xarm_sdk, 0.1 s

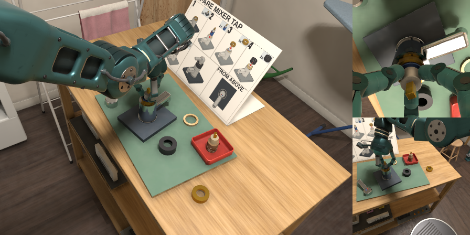R 548 121 134, 0 0 -100, 48 -88 0, 23, tips 0 -19 153, 16 9 153, -19 11 153. Base. Camera 24 -325 778, 57 37 -73, 62 -78 9
arm.set_servo_cartesian([547.8, 120.8, 134.3, -180.0, 0.1, 28.7])
arm.set_gripper_position(130)
arm.move_thumb(0.0, -18.6, 153.5)
arm.move_index(16.0, 9.3, 152.8)
arm.move_middle(-18.6, 10.8, 153.0)
base.move(0.0, 0.0, 0.0)

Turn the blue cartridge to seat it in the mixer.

arm.set_servo_cartesian([547.9, 120.9, 147.2, -180.0, 0.1, 27.7])
arm.set_gripper_position(149)
arm.move_thumb(0.0, -20.6, 153.5)
arm.move_index(18.0, 10.3, 152.8)
arm.move_middle(-20.2, 11.5, 152.9)
